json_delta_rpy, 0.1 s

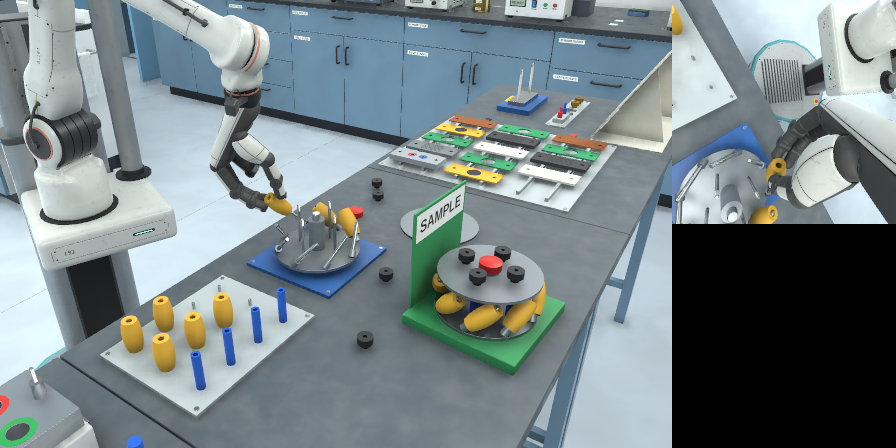R 460 303 118, 26 48 -84, -64 -56 -52, 20, tips 21 46 177, 34 87 178, 9 86 178, -14 61 80, -31 59 72. Camera 1399 -117 616, -75 45 -48, 53 85 -2

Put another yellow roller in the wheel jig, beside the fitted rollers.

{"arm": {"position": {"x": -0.1, "y": 3.5, "z": -3.8}, "grip": 0.04}}
